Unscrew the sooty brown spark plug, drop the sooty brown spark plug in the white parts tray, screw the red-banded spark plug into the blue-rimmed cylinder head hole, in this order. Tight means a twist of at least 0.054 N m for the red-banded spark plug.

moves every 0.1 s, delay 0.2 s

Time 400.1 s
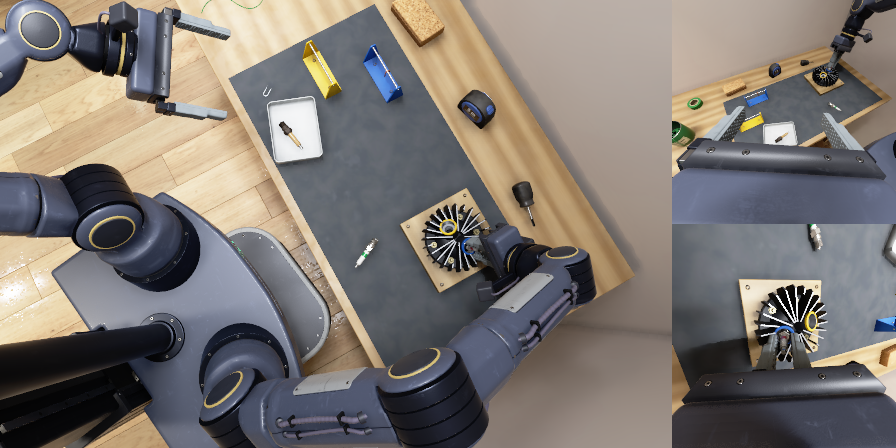C582 R564730273470591527443460571019e525635223 L459670330584554503497509400110e353627276

R500499499519443482500
R499499499519443483500
R499499499519442483500
R499499499519442483500
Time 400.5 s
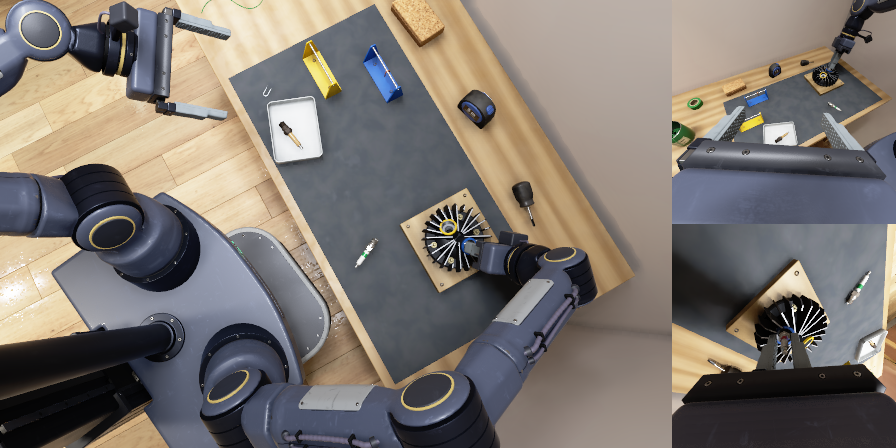C582 R564730273470591528405471494019e528637216 L459670330584554503497509400110e353627276

R499499500519442482500
R499499500519443483500
R499499500520441483500e506507489
R499499499520443483500
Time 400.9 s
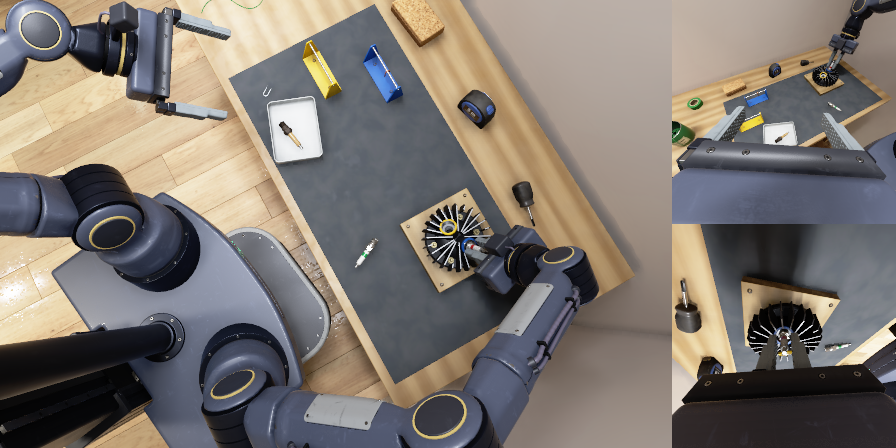C582 R564730273470591527439504421019e531639210 L459670330584554503497509400110e353627276

R499500500519446483481
R499500499512465489500
R499499499504486496500
hold
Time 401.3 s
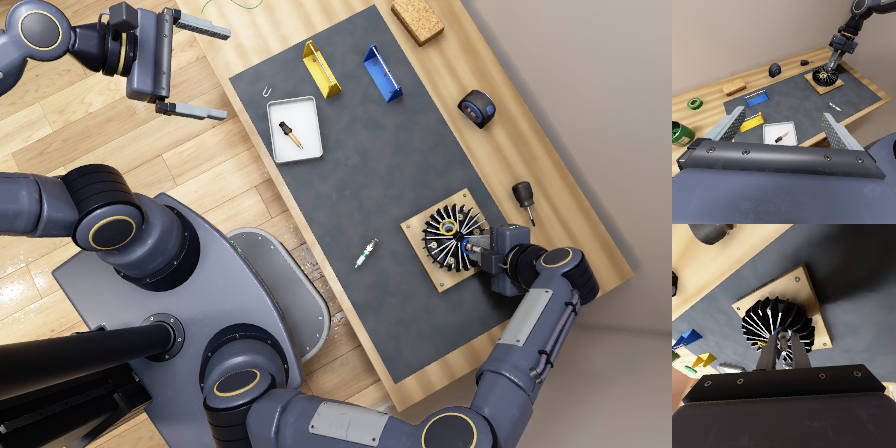C582 R564730273470591528514533407019e534642205 L459670330584554503497509400110e353627276

hold
hold
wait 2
R499499499493523507500
R499499499485546513500
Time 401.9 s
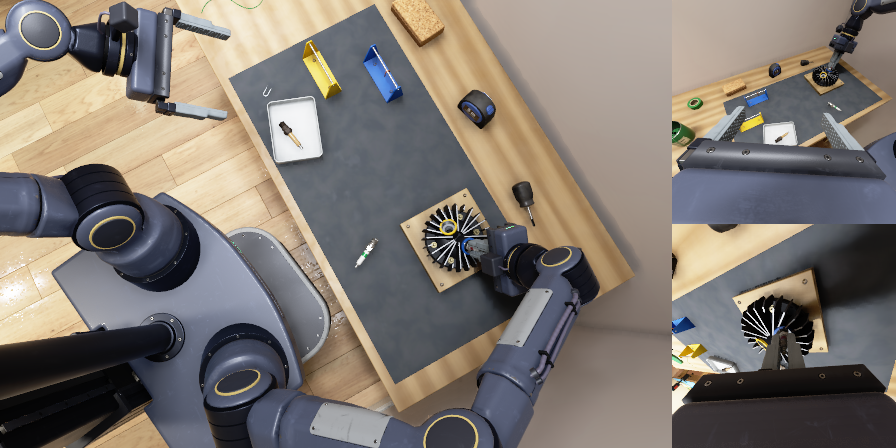C582 R564730273470591527520534408009e534643205 L459670330584554503498509400110e353627276

R499499500480558517500
R500499499480558517500
R499499499480558517500
R499499499480558517500
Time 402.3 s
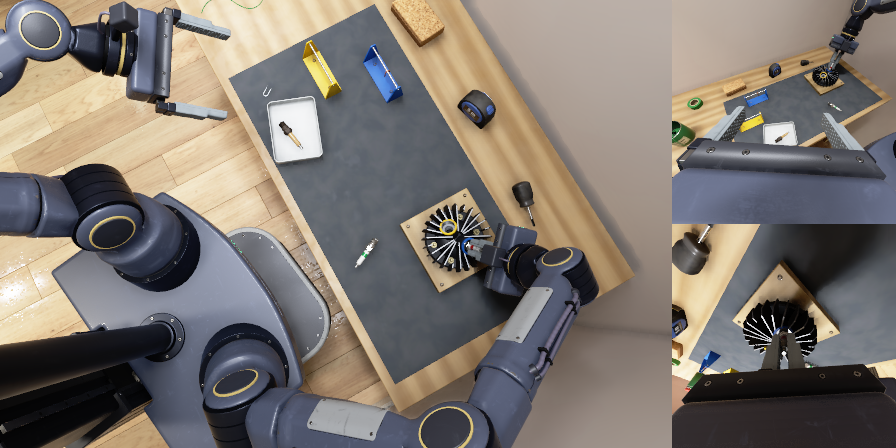C582 R564730273470591528468518407009e532641208 L459670330584554503498509400110e353627276

R499499499480558518500
R499499499480558518500
R499499499480558518500
R499499499480557518500
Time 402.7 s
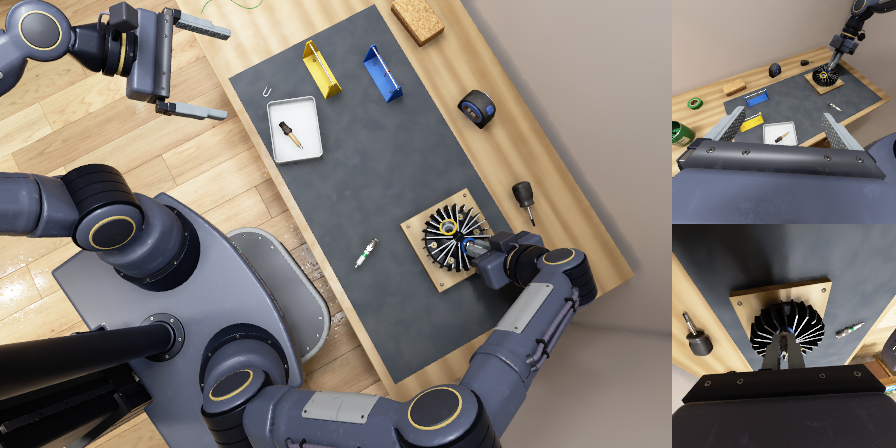C582 R564730273470591528410482461009e529638213 L459670330584554503498509400110e353627276

R499499499480557518500
R499499499480558518500
R499499499480558518500e492497520
R499499499480557518500
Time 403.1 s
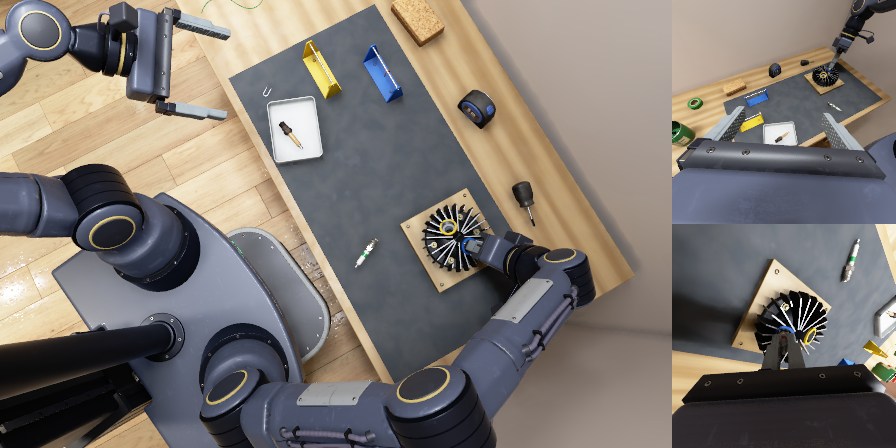C582 R564730273470591529420460544009e526636218 L459670330584554503498509400110e353627276

R499499499480557518500
R499499499481556518500
R499499499481557518500
R499499499481558518500
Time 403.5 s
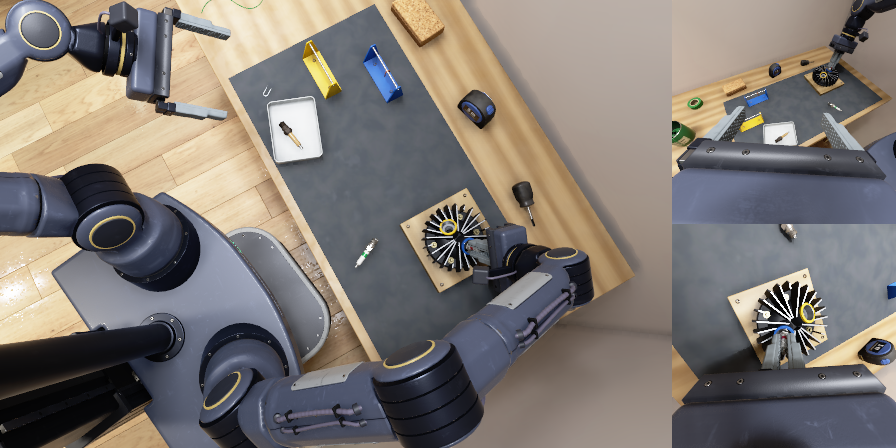C582 R564730273471591528491468595009e523634226 L459670330584554503498509400110e353627276

R499499499481558518500
R499499499481557518500
R499499499481557518500
R499499499481557517500e493504520
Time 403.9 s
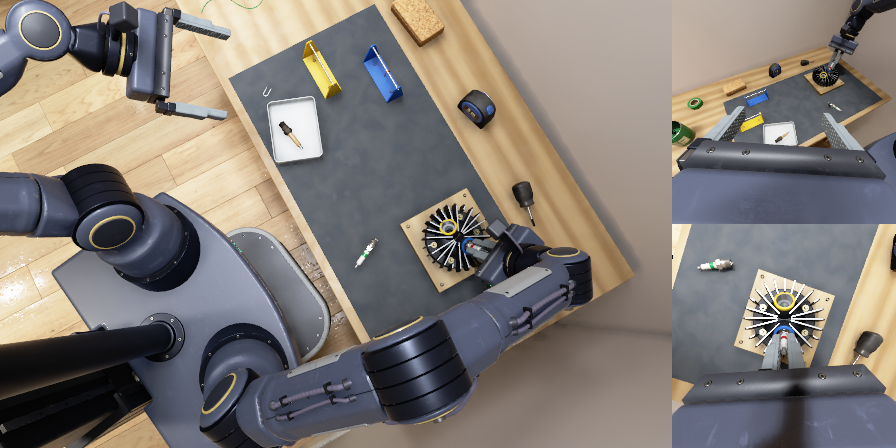C582 R564730273470591528569500573009e520634232 L459670330584554503498509400110e353627276

R499499500481557517500
R500499500481557517500
R500499499481559518500
R500499499481557517500
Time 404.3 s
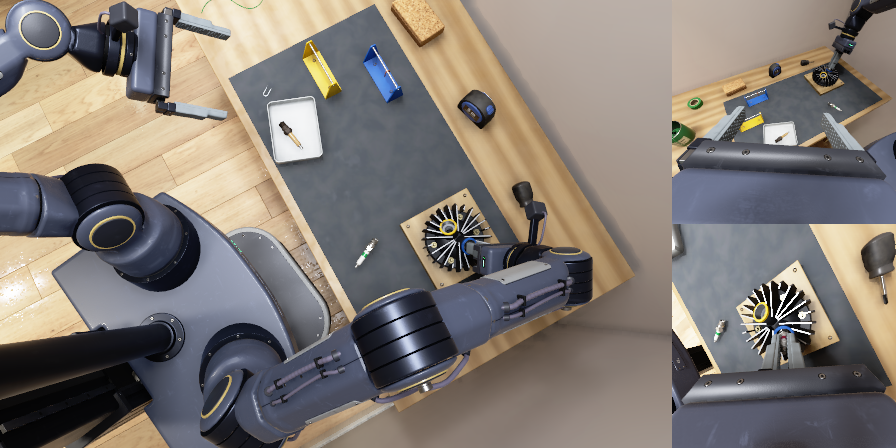C582 R564730273470591527595532497009e517635239 L459670330584554503498509400110e353627276

R500499499481558517500
R500499499482554516514
R500499499488535510510e495505514
R500499499495515504500
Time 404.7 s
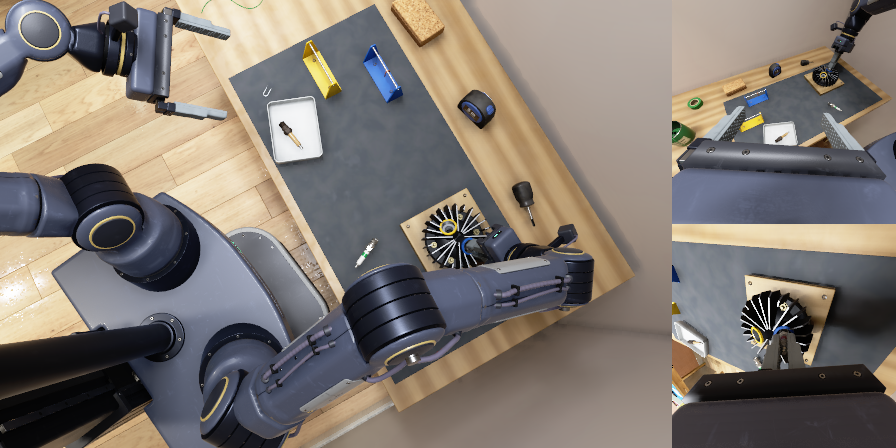C582 R564730273470591528550540423009e515637246 L459670330584554503498509400110e353627276

hold
hold
hold
R499499500501495499500
